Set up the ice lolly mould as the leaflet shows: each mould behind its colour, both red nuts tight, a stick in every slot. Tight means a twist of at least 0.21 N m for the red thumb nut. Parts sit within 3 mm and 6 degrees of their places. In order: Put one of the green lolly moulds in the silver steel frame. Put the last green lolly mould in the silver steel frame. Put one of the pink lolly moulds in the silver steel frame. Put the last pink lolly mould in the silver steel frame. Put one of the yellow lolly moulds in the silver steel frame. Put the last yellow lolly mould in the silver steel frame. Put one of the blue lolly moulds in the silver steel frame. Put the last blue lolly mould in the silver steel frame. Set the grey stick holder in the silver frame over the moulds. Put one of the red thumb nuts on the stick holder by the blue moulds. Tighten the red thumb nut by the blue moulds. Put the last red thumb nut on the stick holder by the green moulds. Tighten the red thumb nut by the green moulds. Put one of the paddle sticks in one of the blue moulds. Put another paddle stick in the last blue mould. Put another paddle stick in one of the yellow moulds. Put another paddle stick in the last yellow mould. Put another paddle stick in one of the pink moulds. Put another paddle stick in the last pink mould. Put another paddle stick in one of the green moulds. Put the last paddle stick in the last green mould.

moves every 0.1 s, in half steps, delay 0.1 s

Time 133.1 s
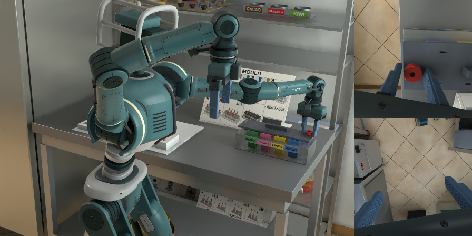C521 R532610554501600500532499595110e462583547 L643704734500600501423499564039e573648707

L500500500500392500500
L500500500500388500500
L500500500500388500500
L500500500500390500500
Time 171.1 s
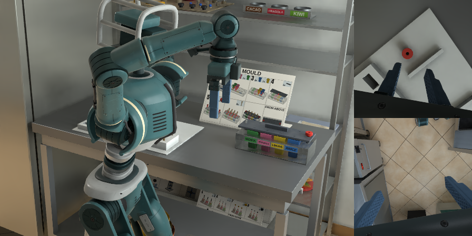C521 R532610554501600500532499595110e462582547 L425707839495597524598501518042e488642782

L496544516
L500524509
hold
L500502500
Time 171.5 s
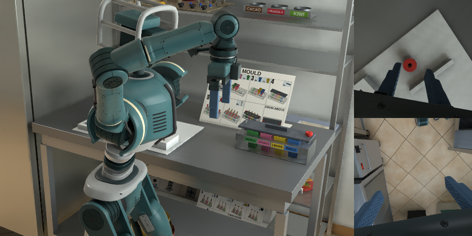C521 R532610554501600500532499595110e463583547 L423717842494597524598501518042e481646781

hold
hold
L497512496
L493524492
L493538496
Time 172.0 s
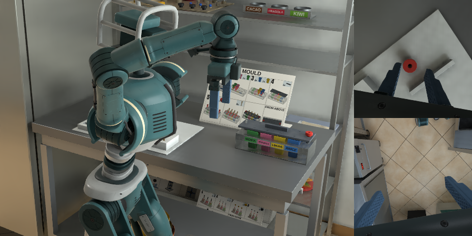C521 R532610554501600500532499595110e462583547 L423718842494597524598501518042e481646781

L496544507
L500538509
L497524505500498500500
L498510504
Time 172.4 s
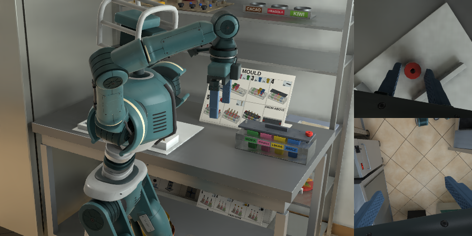C521 R532610554501600500532499595110e462583547 L422726843494597524598501518042e477650780

hold
hold
L500500500500500500476
hold
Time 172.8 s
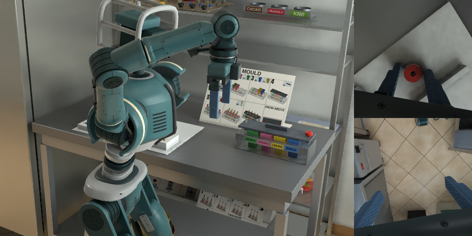C521 R532610554501600500532499595110e462583547 L422727843494597524598501519042e476651779

hold
hold
hold
hold
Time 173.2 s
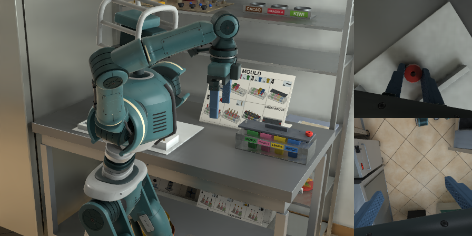C521 R532610554501600500532499595110e462583547 L422727843494597524598501519029e476651779

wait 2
L502484496
L503464490
L507432481
L515410474
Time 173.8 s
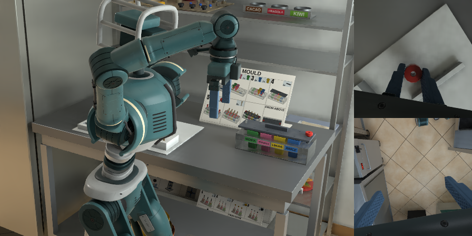C521 R532610554501600500532499595110e462583547 L422722842494597524598501519029e478649780

L531402466
L547408461498498499500
L568424456496480495500
L583442453495460493500
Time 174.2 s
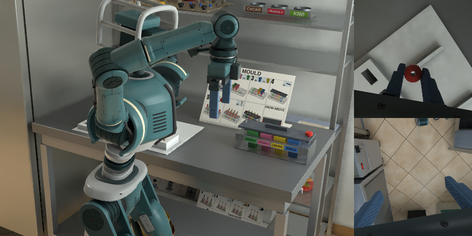C521 R532610554501600500532499595110e462583547 L429703834494597524598501521029e494641782

L597466451493452492500
L603484452493454492500
L607494454492454494500
L607498454492456494500
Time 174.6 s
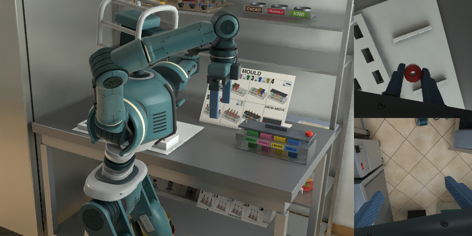C521 R532610554501600500532499595110e462583547 L449696824492598519586498551029e517642779

L607500454494456495500
L607502454494456495500
L609502455493456496500
L609502455493456496500e581524434
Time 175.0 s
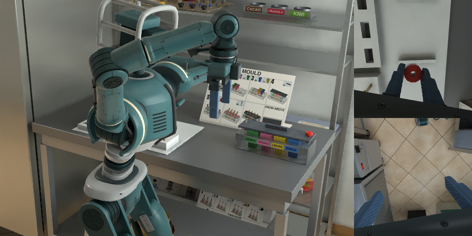C521 R532610554501600500532499595110e462583547 L472696815490599512565497576029e538646770

L610502453495456497500
L607502454495458497500
L607500454494458499500
L606500455496458500500
